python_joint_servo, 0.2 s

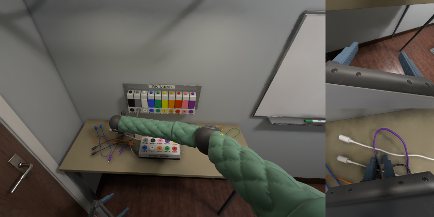R joints 59 -4 -91 63 32 -67 72, 834 297 875, 49 5 -87, 13 -99 1, 18. L joints -38 29 -7 121 -129 22 -39, 415 240 811, 71 -49 -50, -57 -82 0, 100. Torso joints 904. Base. Camera 144 10 1673, 76 3 -65, 4 -100 0
right.servo_j([1.037, -0.076, -1.581, 1.098, 0.564, -1.166, 1.259])
right.gripper.move(0.018)
left.servo_j([-0.660, 0.500, -0.130, 2.113, -2.245, 0.384, -0.682])
left.gripper.move(0.100)
torso.move(0.904)
base.move(0.000, 0.000, 0.000)

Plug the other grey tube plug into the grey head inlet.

right.servo_j([1.033, -0.078, -1.582, 1.091, 0.560, -1.160, 1.258])
